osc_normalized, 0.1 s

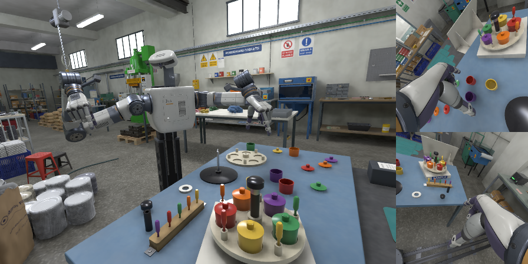R 351 -447 289, 6 26 -96, 99 -9 4, 72, tips 15 -12 123, 16 105 124, 6 44 75, -10 40 67, -21 39 59. L 659 140 237, 0 0 -100, -100 0 0, 72, tips 15 12 123, 15 -106 124, 6 -44 75, -10 -40 67, -21 -39 59. Base. Camera 1217 -420 416, -87 44 -23, 47 88 -5

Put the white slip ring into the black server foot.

[0.054, 0.030, -0.016, 0.047, -0.008, 0.000, -0.50, 0.000, 0.000, 0.000, 0.000, 0.000, 0.000, 0.000, 0.000, 0.000, 0.000, 0.000, 0.000, 0.000, 0.000, 0.000, 0.000, 0.000, 0.000, 0.000, 0.000, 0.000, -0.50, 0.000, 0.000, 0.000, 0.000, 0.000, 0.000, 0.000, 0.000, 0.000, 0.000, 0.000, 0.000, 0.000, 0.000, 0.000, 0.000, 0.000, 0.000]
